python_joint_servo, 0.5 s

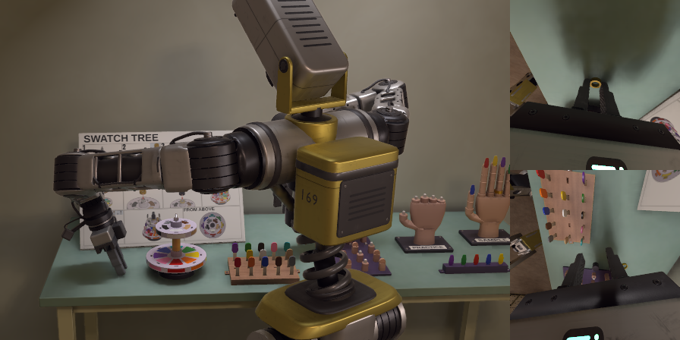R joints 96 52 -107 127 -94 78 -5, 340 -180 152, 0 0 -100, 98 -18 0, 40. L joints 77 35 -107 65 113 -65 78, 489 204 16, -18 -29 -94, 84 -54 0, 19. Torso joints 432. Base. Camera -931 851 774, 76 -57 -31, -59 -81 3
right.servo_j([1.680, 0.910, -1.869, 2.219, -1.646, 1.365, -0.079])
right.gripper.move(0.040)
left.servo_j([1.344, 0.616, -1.874, 1.128, 1.967, -1.141, 1.368])
left.gripper.move(0.019)
torso.move(0.432)
base.move(0.000, 0.000, 0.000)

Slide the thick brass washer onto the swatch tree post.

left.servo_j([1.521, 0.693, -1.876, 1.347, 1.978, -1.227, 1.526])
left.gripper.move(0.013)
